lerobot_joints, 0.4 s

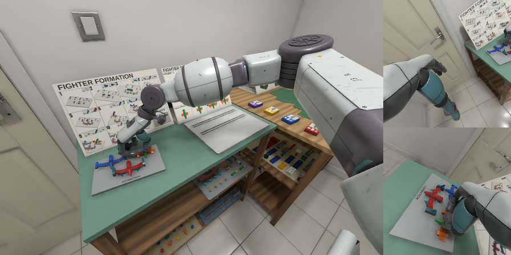R joints 140 47 -114 106 112 -42 -28, 715 -94 21, -1 -3 -100, 25 97 -3, 0, tips 24 47 133, 28 69 136, 9 56 78. L joints 118 86 -53 137 82 -87 51, 541 345 244, 0 0 -100, -100 0 0, 119, tips 22 14 152, 30 -130 154, 6 -130 154. Torso joints 284. Base. Head -34 36. Camera 250 -49 449, 68 -45 -58, -55 -83 0
{"right_j1.pos": 140.2, "right_j2.pos": 47.0, "right_j3.pos": -114.3, "right_j4.pos": 106.1, "right_j5.pos": 112.0, "right_j6.pos": -41.7, "right_j7.pos": -28.0, "right_grip.pos": 0, "right_thumb_x.pos": 24.2, "right_thumb_y.pos": 47.0, "right_thumb_z.pos": 133.3, "right_index_x.pos": 27.8, "right_index_y.pos": 69.4, "right_index_z.pos": 135.7, "right_middle_x.pos": 8.5, "right_middle_y.pos": 55.8, "right_middle_z.pos": 78.4, "left_j1.pos": 118.3, "left_j2.pos": 85.7, "left_j3.pos": -53.0, "left_j4.pos": 137.5, "left_j5.pos": 82.4, "left_j6.pos": -87.1, "left_j7.pos": 50.9, "left_grip.pos": 100, "left_thumb_x.pos": 21.6, "left_thumb_y.pos": 13.6, "left_thumb_z.pos": 151.9, "left_index_x.pos": 29.9, "left_index_y.pos": -129.6, "left_index_z.pos": 153.6, "left_middle_x.pos": 5.8, "left_middle_y.pos": -130.1, "left_middle_z.pos": 154.5, "t1.pos": 284.2, "forward.pos": 0.0, "left.pos": 0.0, "turn_left.pos": 0.0, "pan.pos": -33.6, "tilt.pos": 35.7}

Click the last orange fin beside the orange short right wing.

{"right_j1.pos": 140.0, "right_j2.pos": 47.0, "right_j3.pos": -114.3, "right_j4.pos": 106.3, "right_j5.pos": 111.6, "right_j6.pos": -41.5, "right_j7.pos": -27.9, "right_grip.pos": 0, "right_thumb_x.pos": 26.0, "right_thumb_y.pos": 53.3, "right_thumb_z.pos": 130.2, "right_index_x.pos": 28.7, "right_index_y.pos": 63.4, "right_index_z.pos": 132.6, "right_middle_x.pos": 8.6, "right_middle_y.pos": 55.9, "right_middle_z.pos": 78.3, "left_j1.pos": 118.3, "left_j2.pos": 85.7, "left_j3.pos": -53.0, "left_j4.pos": 137.5, "left_j5.pos": 82.4, "left_j6.pos": -87.1, "left_j7.pos": 51.0, "left_grip.pos": 100, "left_thumb_x.pos": 21.6, "left_thumb_y.pos": 13.6, "left_thumb_z.pos": 151.9, "left_index_x.pos": 29.9, "left_index_y.pos": -129.6, "left_index_z.pos": 153.6, "left_middle_x.pos": 5.8, "left_middle_y.pos": -130.1, "left_middle_z.pos": 154.5, "t1.pos": 284.1, "forward.pos": 0.0, "left.pos": -0.2, "turn_left.pos": 0.0, "pan.pos": -33.5, "tilt.pos": 35.7}
